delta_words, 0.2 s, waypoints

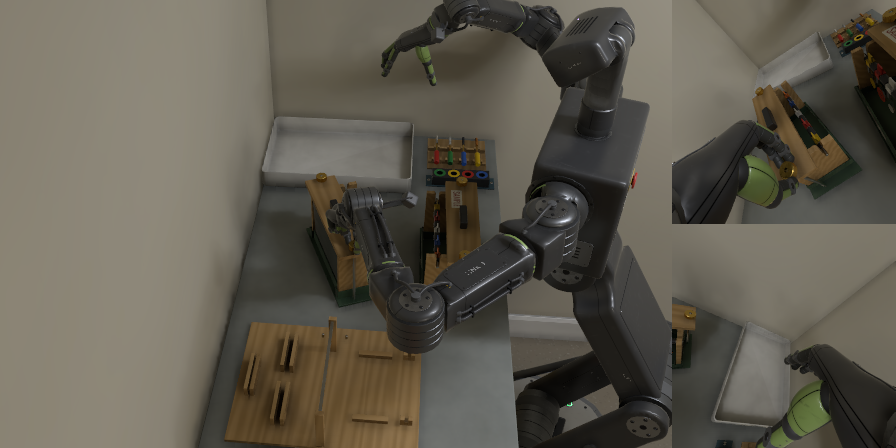R 163 1060 1700, 0 100 0, -92 0 39, 96, tips 15 -12 123, 21 106 124, 4 106 125, -13 107 122, -28 104 102. L 30 1213 1292, 1 100 0, 26 0 -97, 17, tips 15 -30 124, 24 -61 126, 6 -62 125, -10 -43 56, -22 -41 51. Base. Camera 1390, -1 67 74, 100 1 0

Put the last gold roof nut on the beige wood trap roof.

R right 0 L right 1 down 1 cw 21 close 15t502483495i498509497m500507498r500500500l501501501 B500500500
